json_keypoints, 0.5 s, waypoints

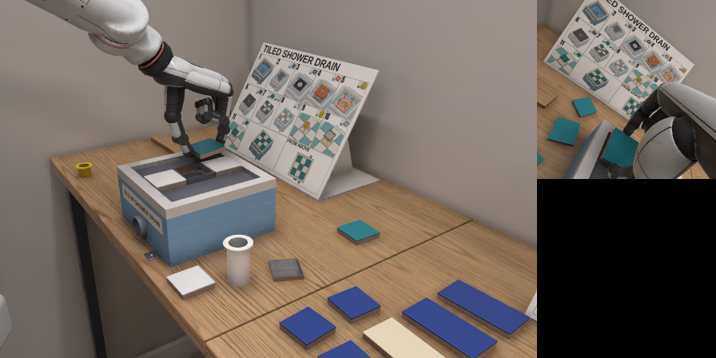R 498 -392 142, 6 -8 -99, 54 -83 11, 33, tips 21 28 176, 21 102 177, 9 64 89, -15 60 80, -31 60 72. Base. Camera -471 -483 492, 91 -4 -41, -3 -100 1
{"arm": {"points": [490.5, -382.0, 260.9, 483.6, -369.9, 138.8, 512.6, -414.4, 144.4], "thumb": [21.1, 28.1, 176.1], "index": [21.2, 102.1, 177.5], "middle": [9.3, 63.7, 89.2], "ring": [-14.6, 59.9, 79.6], "little": [-31.1, 59.5, 72.3]}, "base": [0.0, 0.0, 0.000]}

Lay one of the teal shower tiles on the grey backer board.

{"arm": {"points": [490.0, -381.4, 255.4, 486.8, -376.6, 134.1, 507.2, -407.9, 138.1], "thumb": [22.2, 39.0, 174.8], "index": [22.5, 90.3, 175.5], "middle": [9.4, 63.7, 89.1], "ring": [-14.8, 60.4, 79.2], "little": [-30.4, 59.4, 72.2]}, "base": [0.3, -0.2, 0.000]}
